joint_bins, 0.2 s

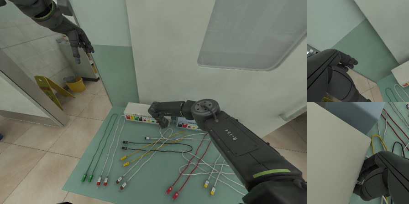R joints 76 2 -120 56 -95 75 -8, 546 -55 43, 20 25 -95, -30 -91 -30, 6, tips 10 32 104, 20 50 105, 5 51 104, -9 36 47, -19 35 43. L joints 153 50 -126 101 103 -72 43, 509 250 553, 0 0 -100, -100 0 0, 81, tips 13 10 103, 18 -89 104, 3 -90 105, -11 -90 102, -24 -88 86. Torso joints 802. Base. Camera 131 2 694, 70 0 -71, 1 -100 0

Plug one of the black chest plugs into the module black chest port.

127 126 128 123 128 129 127 0 128 128 127 128 128 128 128 128 128 128 128 128 128 128 128 128 128 128 128 128 128 128 255 128 128 128 128 128 128 128 128 128 128 128 128 128 128 128 128 128 128 128
